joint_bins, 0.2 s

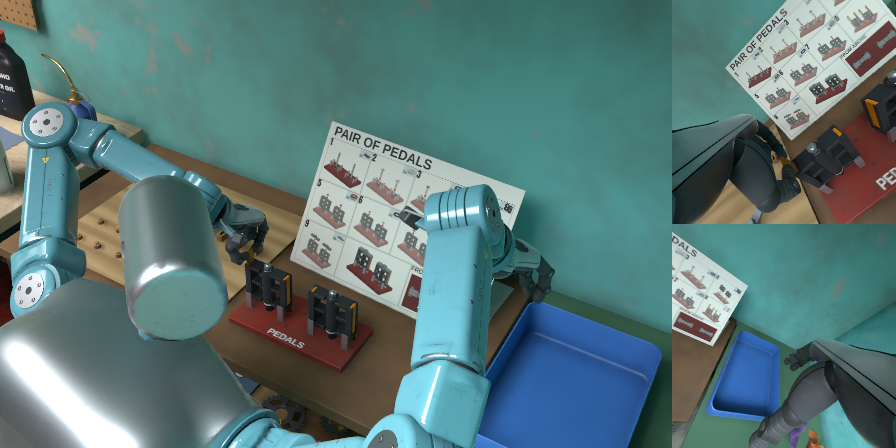R joints 26 134 26 106 120 -80 44, 422 -340 361, 0 0 -100, 97 -26 0, 96, tips 15 -12 123, 21 106 124, 4 106 125. L joints 142 50 -111 136 74 -82 96, 466 190 128, 3 1 -100, -99 -17 -3, 4, tips 18 -32 107, 19 -59 108, 6 -44 64. Torso joints 188. Base. Camera -293 -671 1067, 61 52 -60, 66 -75 1

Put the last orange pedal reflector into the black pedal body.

128 128 128 128 128 128 128 255 128 128 128 128 128 128 128 128 128 126 127 122 130 121 131 132 0 128 128 128 128 128 128 128 128 128 128 128 128 128
